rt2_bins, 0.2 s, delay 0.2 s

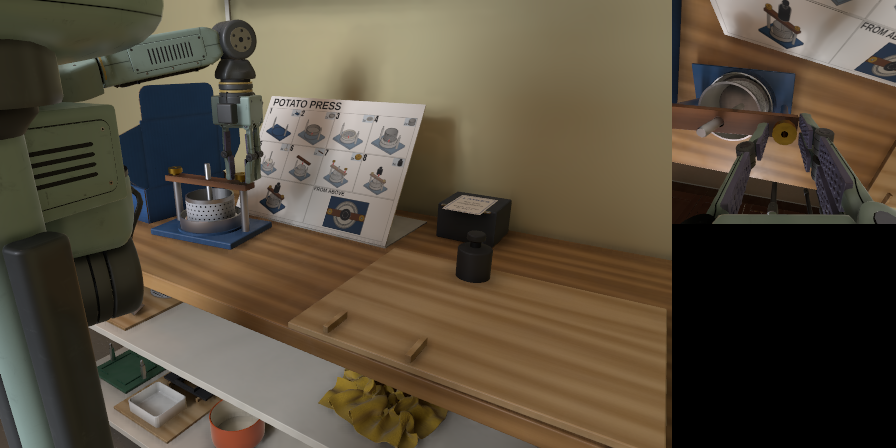R 708 143 141, 0 0 -100, 10 -100 0, 38. Base. Camera -60 -438 356, 85 41 -33, 43 -90 0

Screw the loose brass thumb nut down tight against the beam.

0 128 128 128 128 128 219 174 128 128 128
